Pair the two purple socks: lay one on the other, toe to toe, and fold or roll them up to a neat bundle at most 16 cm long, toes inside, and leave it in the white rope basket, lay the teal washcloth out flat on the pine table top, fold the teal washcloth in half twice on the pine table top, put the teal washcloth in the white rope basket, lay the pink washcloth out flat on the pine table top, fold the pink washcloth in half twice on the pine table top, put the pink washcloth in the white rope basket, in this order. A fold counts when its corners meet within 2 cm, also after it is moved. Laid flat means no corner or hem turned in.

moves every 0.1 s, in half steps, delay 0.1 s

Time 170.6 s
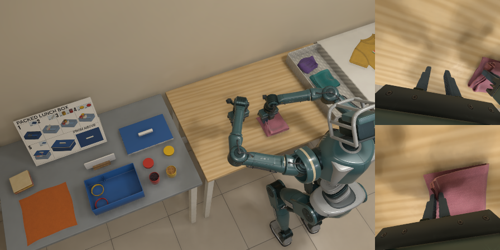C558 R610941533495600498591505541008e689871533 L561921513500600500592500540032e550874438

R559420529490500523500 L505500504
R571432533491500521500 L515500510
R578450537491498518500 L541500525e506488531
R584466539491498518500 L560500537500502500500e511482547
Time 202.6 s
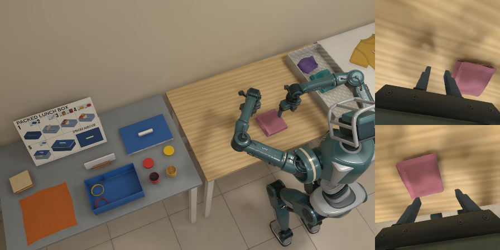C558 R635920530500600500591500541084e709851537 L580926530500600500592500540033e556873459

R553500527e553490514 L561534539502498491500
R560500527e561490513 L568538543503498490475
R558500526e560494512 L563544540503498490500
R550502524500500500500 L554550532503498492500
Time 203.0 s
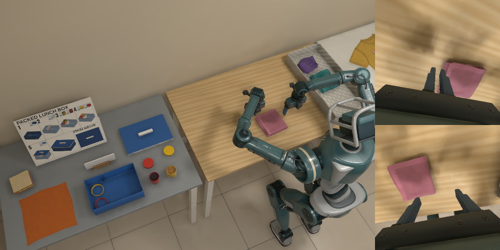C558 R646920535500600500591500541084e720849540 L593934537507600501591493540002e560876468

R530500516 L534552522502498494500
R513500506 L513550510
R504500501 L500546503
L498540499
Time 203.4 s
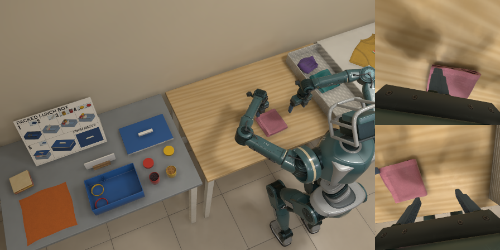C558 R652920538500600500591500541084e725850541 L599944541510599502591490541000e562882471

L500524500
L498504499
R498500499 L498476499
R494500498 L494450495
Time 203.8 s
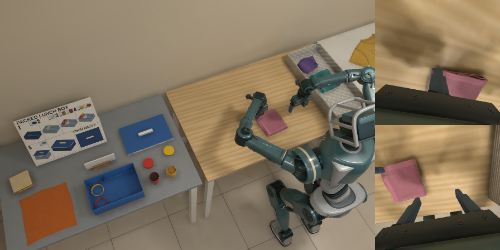C558 R652920538500600500591500541084e725850541 L599947541510599503591489541000e562882471

R483500492 L473432479499502504500
R470500486 L451430461498502509500
R461500482 L436442452497502510500
R459500480 L433452449497502510500
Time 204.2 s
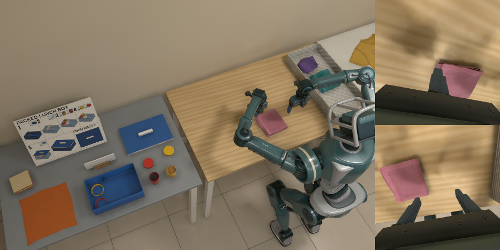C558 R647920536500600500591500541084e719850540 L592934536506600502591494540000e558876463

R465500483 L442462454498502509500
R473500486 L456470465497502508500
R483500492 L475484480
Le499490494
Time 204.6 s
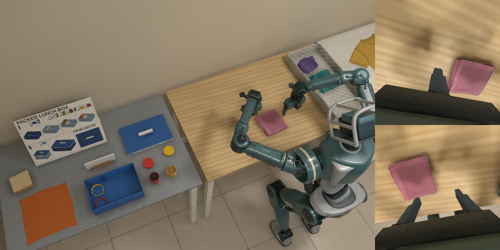C558 R641920533500600500591500541084e714850539 L581927528501600501592499539000e555874456

hold
hold
R478516503500498500497e478504495
R455536505500496500494
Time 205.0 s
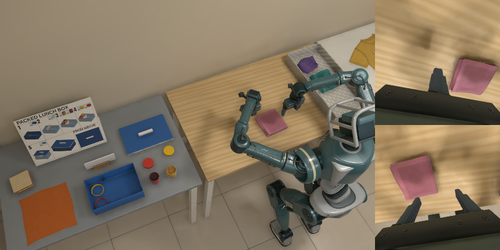C558 R640920533500600500591500541084e712851538 L580926527500600500592500539000e555873455

R437552506500496500500
R429560505500496500500
R435564505
R451566504502498501500
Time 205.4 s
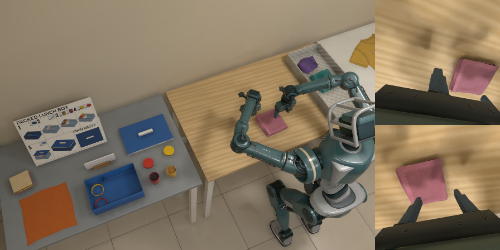C558 R629930534500600500590500543078e701857537 L580926527500600500592500539000e555873456

R472564503502498501500
R487558500499498502497
R496552499
R500544500502500501460
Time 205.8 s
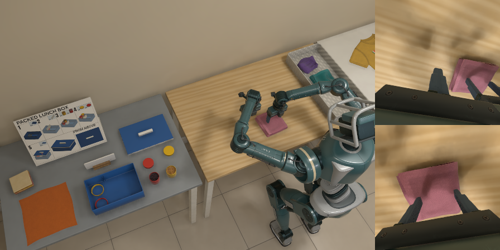C558 R622943534500600500590500544075e693867535 L580926527500600500592500539000e555873456

R502528501502500501460
R500512500500500500490
R502510501498500499490
R500510500498500499490
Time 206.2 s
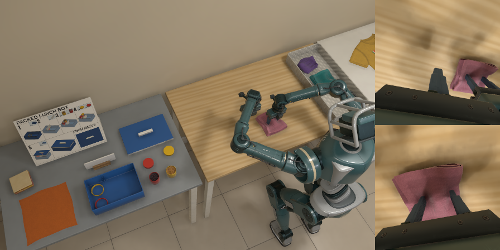C558 R621948534499600500590500544059e693870535 L580926527500600500592500539000e555872456

R503510500500500500490
R501508498500500500490
R503510500501500498490
R501510498498500499490
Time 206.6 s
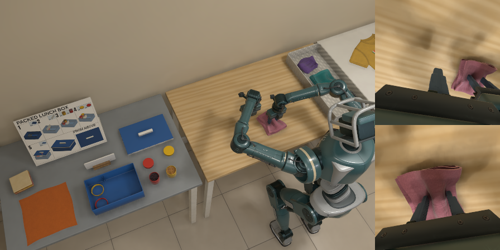C558 R621948535499600500590501544038e693869535 L580926527500600500592500539000e555873456

R503508500498500499490
R503510500498500499490
R503510500501500498490
R501510498500500500490
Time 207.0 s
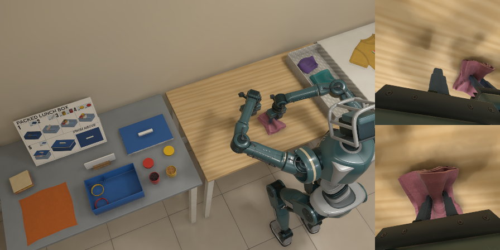C558 R621948535499600500590501544027e693870535 L580926527500600500592500539000e555873456

R501510498498500499490
R502510501498500499490
R502510501500500497490
R502510501500500500490
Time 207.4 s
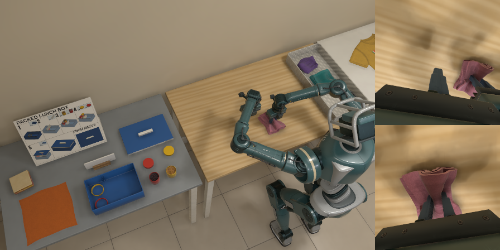C558 R621948534499600500590500544021e693870535 L580926527500600500592500539000e555873456

R502510501500500500490
R502510501500500500490
hold
hold
hold
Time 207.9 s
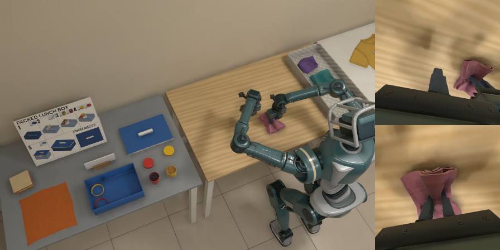C558 R621948534499600500590501544020e693870535 L580926527500600500592500539000e555873456

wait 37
R503478500
R503444500e505464497
R500412500e508450493
R503394500e512444492
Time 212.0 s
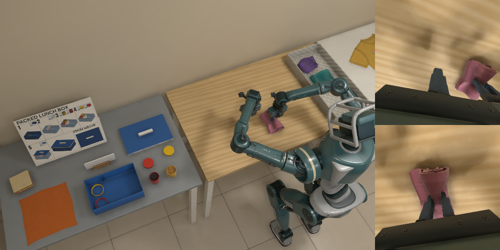C558 R622940535500600500590500544019e694866535 L580926527500600500592500539000e555873456

R510390503e518444494
R523392506e528444497
R547408515
R572432522
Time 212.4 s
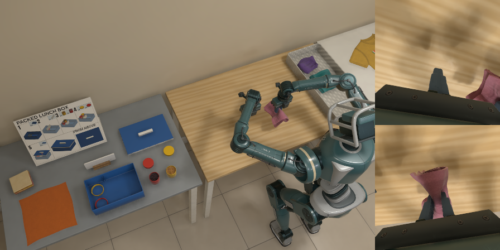C558 R626916536499600500590500544019e701852535 L580926527500600500592500539000e555872456

R593458528498502499500
R603480531
R608494532500502497500e602488520
R606500533501504498500e602490512
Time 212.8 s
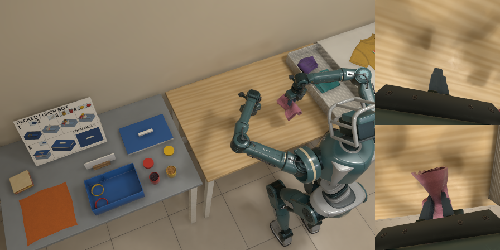C558 R647910542500600500590500543019e722848539 L580926527500600500592500539000e555872456

R606502533e603498508
R606500533e603504502
R609500533498502499500e603508495
R606500531e600512490
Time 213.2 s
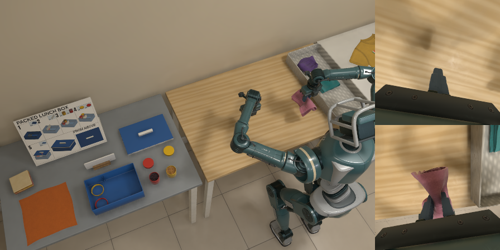C558 R670910548500600500591500541019e744848540 L580926527500600500592500539000e555872456

R606500533500504500500e599516484
R605500532e593520479
R606500531e590524474
R606500533500502497500e585526470
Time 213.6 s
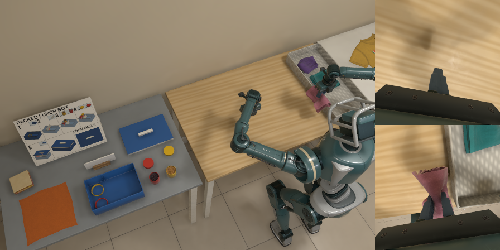C558 R692910555499600500592501540019e764852535 L580926527500600500592500539000e555873456

R608502535500504497500e583530466
R605506532e577532464
R602522532500502500500e570538464
R595540535500502500500e560542466
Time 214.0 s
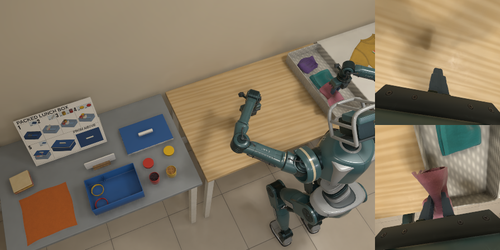C558 R714912561500600500592500539019e781859528 L580926527500600500592500539000e555872456

R582560532e548544472
R573572530e540544475
R564578528e532538479
R560578527e524532483
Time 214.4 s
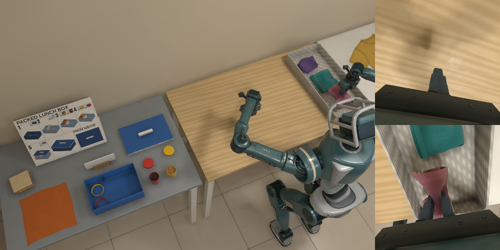C558 R730926567500600499592501538019e790868522 L580926527500600500592500539000e555872455

R560570527e522528482
R558558526e518524484
R555544524e514516486
R546534519
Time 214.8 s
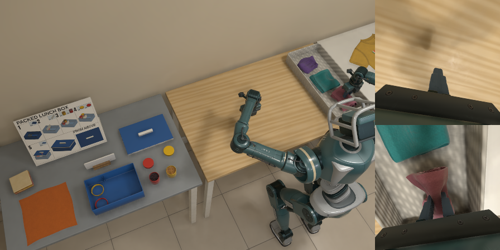C558 R741938572500600499592500538019e793873520 L580926527500600500592500539000e555873456

R523528510
R498530499
R484530495
R484526495500502500515
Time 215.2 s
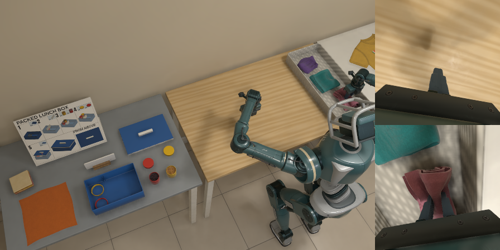C558 R744945573500600500592500538018e793874519 L580926527500600500592500539000e555873456

R485516493
R483514492500500500523
R483510492
R483510492500500500521
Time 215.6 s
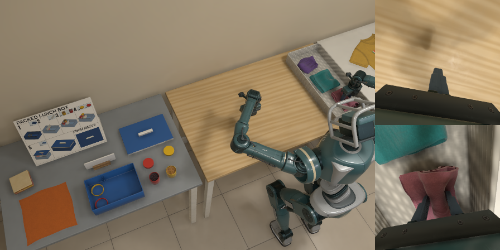C558 R741946572500600501593500538047e792874520 L580926527500600500592500539000e555873456

R482510491
R482508491497500500521
R483508489
R485510490
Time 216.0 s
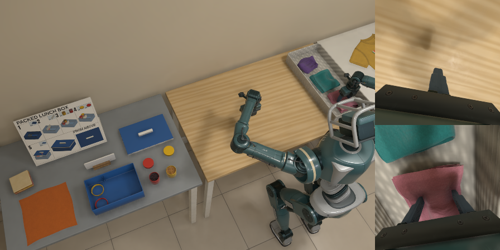C558 R738946571500600500593500538075e791874522 L580926527500600500592500539000e555873456

R489510494
R492504494
R494478495
R497446495500500500505
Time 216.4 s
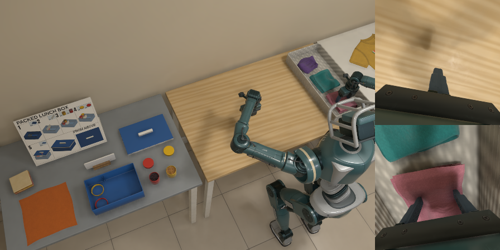C558 R737945570500600500593500538076e791874522 L580926527500600500592500539000e555873456

R493416492500500500500
R488400486500500500513
R475402470e498470496
R467414458500500500511
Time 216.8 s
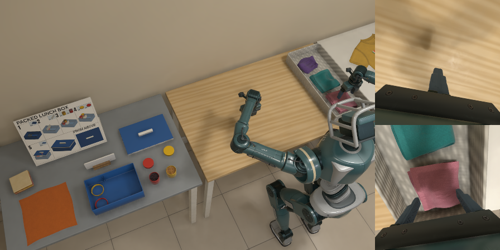C558 R735928568500600500593500538092e792871520 L580926527500600500592500539000e555873455

R466432455
R473448463
R483470479
hold
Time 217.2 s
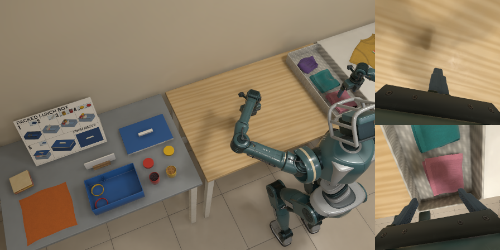C558 R728915560500600501593500538099e791866520 L580926527500600500592500539000e555873456

hold
hold
hold
R492516519500500500479
R486530537500500500460
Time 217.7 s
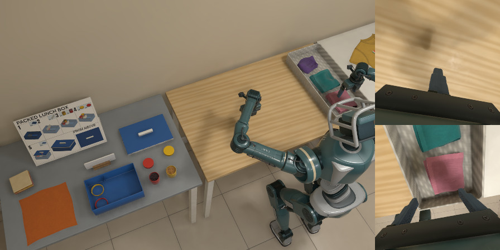C558 R727916561500600500593500538099e790866521 L580926527500600500592500539000e555873456

R483536548498500499460
R481536549500500500460
R480538548500500500460
R481540543500500500460
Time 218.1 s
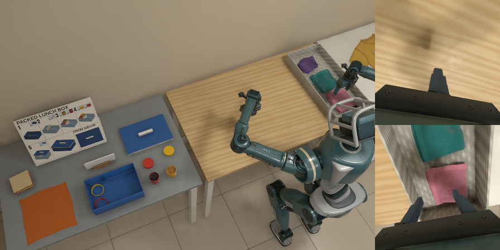C558 R724922570500600500593500538069e786865525 L580926527500600500592500539000e555873456

R484542536502500501460e471498523
R488544528502500501460
R491544521502500501460
R493546515500500500460
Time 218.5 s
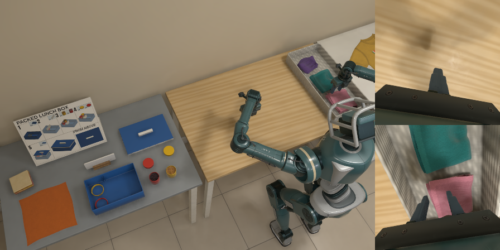C558 R721932577500600500593500538035e779866531 L580926527500600500592500539000e555872456

R491544511500500500465
R490542510
R488538508
R488534506
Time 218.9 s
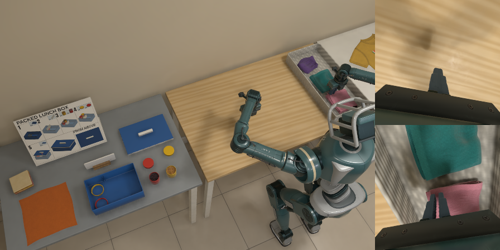C558 R719940579500600500593500538003e776868534 L580926527500600500592500539000e555872456

R488532503
R489528504
R493518502
hold
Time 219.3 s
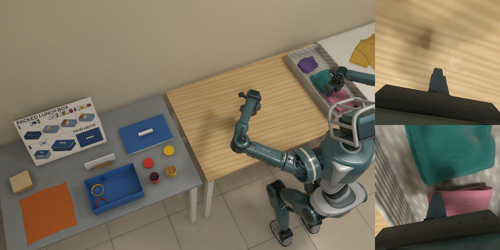C558 R717946580500600500593500538000e774870536 L580926527500600500592500539000e555872456

hold
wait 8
R498484499
R498462499
R494444495
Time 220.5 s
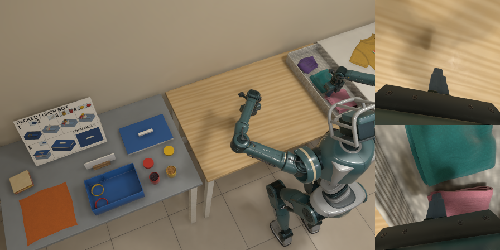C558 R717945580500600500593500538000e774870536 L580926527500600500592500539000e555872456

R487436487e499472494
R473436473
R459442462
R457452461
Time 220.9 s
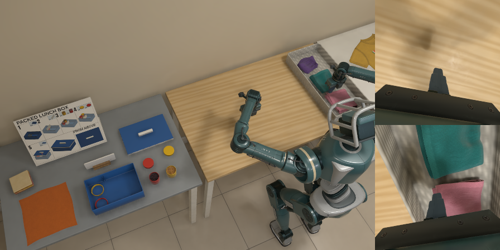C558 R713932576500600500593500538000e773864535 L580926527500600500592500539000e555873456

R466466468
R482482484
hold
hold
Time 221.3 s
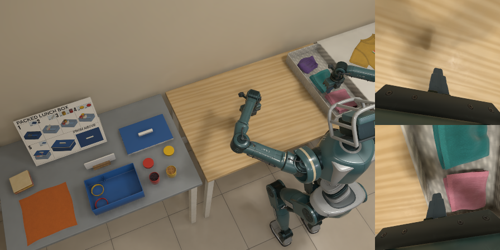C558 R707925571500600500593500538000e772862535 L580926527500600500592500539000e555873456

hold
R516522512502502494513
R531544525505504491522
R539558528504504488500
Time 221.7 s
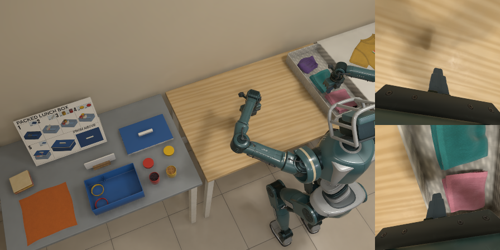C558 R710930573503600501593497536006e772863535 L580926527500600500592500539000e555873456

R534558525505504491517e499514504
R525558517502502494500e495514506
R517556511
R509550505
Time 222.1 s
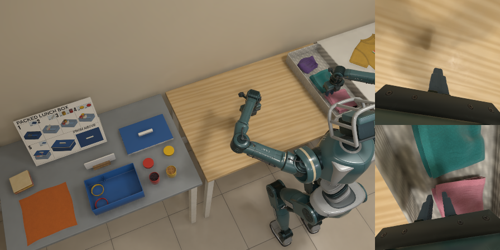C558 R715940577508600503593492535023e771866536 L580926527500600500592500539000e555873456

R504540501
R500522500
hold
hold
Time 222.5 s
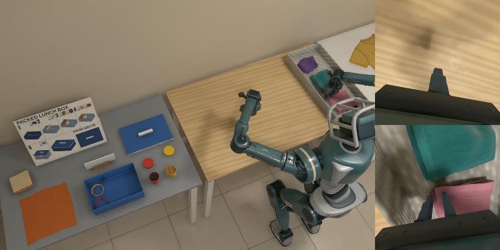C558 R716946577508600503593491535023e771869537 L580926527500600500592500539000e555873456

R504504501500500500492
R508504503500500500490
R508504503500500500490
R508504503500500500493
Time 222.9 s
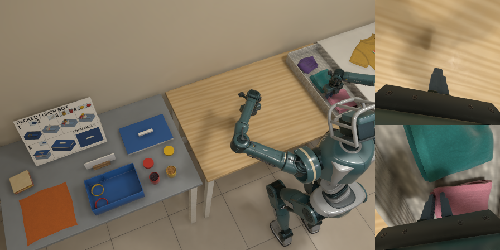C558 R717946578508600503593491535012e771869537 L580926527500600500592500539000e555873456

R510504503500500500494
R510504503
R509504502
hold
